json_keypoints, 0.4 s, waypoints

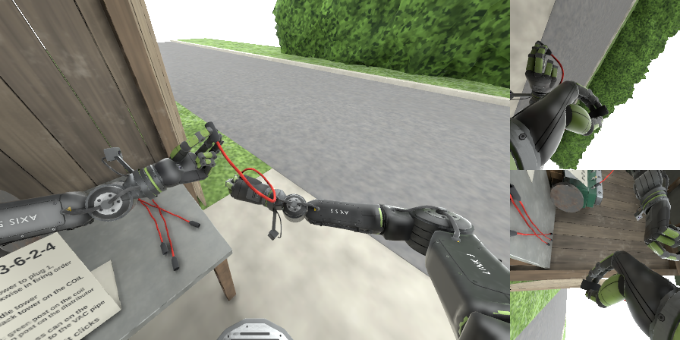R 516 69 253, 84 41 -35, -25 87 42, 13, tips 14 26 125, 26 53 125, 8 55 126, -10 43 56, -22 42 51. L 441 98 484, 28 -71 65, -66 36 67, 14, tips 15 -33 124, 24 -61 125, 6 -62 125, -10 -43 56, -22 -42 51. Base. Head 0 41. Camera 107 1 675, 75 0 -66, 0 -100 0
{"right": {"points": [415.1, 19.1, 294.7, 520.1, 54.4, 245.8, 512.0, 82.8, 259.7], "thumb": [14.1, 26.0, 124.7], "index": [26.3, 52.6, 125.3], "middle": [8.3, 54.8, 125.9], "ring": [-9.9, 43.2, 55.9], "little": [-22.1, 42.1, 51.2]}, "left": {"points": [407.6, 182.9, 406.0, 429.8, 104.2, 495.4, 451.8, 92.1, 473.0], "thumb": [14.6, -32.8, 123.9], "index": [23.6, -61.1, 124.8], "middle": [6.4, -61.8, 124.9], "ring": [-10.3, -42.9, 55.7], "little": [-21.7, -41.7, 51.0]}, "base": [0.0, 0.0, 0.000], "head": [0.000, 0.720]}

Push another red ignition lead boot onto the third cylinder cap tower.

{"right": {"points": [425.9, -37.9, 339.0, 532.0, -5.5, 292.1, 527.9, 12.7, 299.8], "thumb": [18.5, 59.0, 111.9], "index": [20.4, 38.3, 118.9], "middle": [4.4, 38.7, 117.0], "ring": [-10.0, 42.5, 56.5], "little": [-21.8, 41.6, 52.0]}, "left": {"points": [415.0, 152.1, 403.2, 463.6, 81.5, 487.8, 471.0, 71.0, 472.5], "thumb": [19.4, -60.6, 112.0], "index": [21.9, -47.5, 119.9], "middle": [5.6, -49.5, 119.6], "ring": [-10.5, -42.8, 55.6], "little": [-21.0, -40.8, 51.9]}, "base": [0.1, -0.2, 0.000]}
